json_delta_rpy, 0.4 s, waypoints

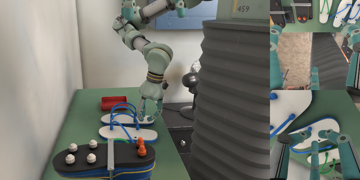R 295 -261 856, 16 -13 -98, 29 95 -8, 20, tips 0 -18 146, 15 8 146, -16 9 146. L 446 -80 1242, 0 0 -100, 0 -100 0, 142, tips 0 82 147, 71 -41 147, -71 -41 147. Base. Camera 774 336 1257, -55 -76 -36, -81 59 0

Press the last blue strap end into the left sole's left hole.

{"right": {"position": {"x": 33.8, "y": 8.0, "z": 39.5}, "rotation": {"roll": 22.4, "pitch": 13.7, "yaw": -13.8}, "grip": 0.16, "thumb": {"thumb_x": 0.0, "thumb_y": -0.7, "thumb_z": 0.2}, "index": {"index_x": 1.7, "index_y": 1.3, "index_z": 0.8}, "middle": {"middle_x": 0.2, "middle_y": -0.1, "middle_z": -0.1}}, "left": {"position": {"x": 0.2, "y": -0.9, "z": -0.4}}, "base": {"forward": 0.0, "left": -0.2, "turn_left": 0.0}}
